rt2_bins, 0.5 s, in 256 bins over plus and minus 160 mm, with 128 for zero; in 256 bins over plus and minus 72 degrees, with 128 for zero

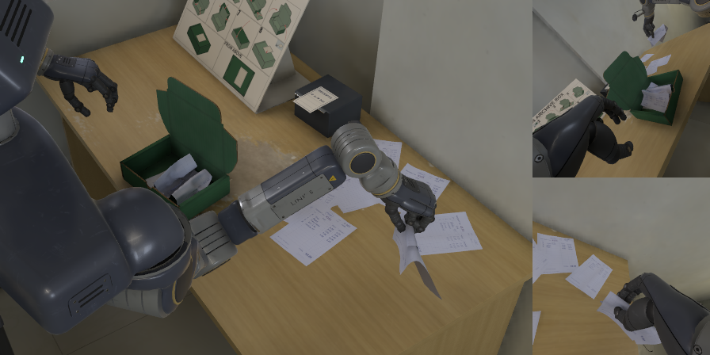R 585 -296 124, 0 0 -100, 79 -62 0, 0, tips 16 42 122, 23 56 124, 6 55 124, -10 43 56, -22 42 51. L 420 386 136, 22 -22 -95, -67 67 -31, 40, tips 15 -19 124, 24 -74 126, 7 -75 125, -10 -40 66, -21 -39 59. Base. Camera -251 -726 1060, 55 50 -67, 68 -73 0

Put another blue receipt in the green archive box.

0 118 136 123 128 127 141 254 128 128 128 128 128 128 128 128 128 128 128 128 128 128 128 131 103 126 134 132 112 143 128 129 128 128 127 128 128 127 128 128 128 128 128 128 128 128 128 128
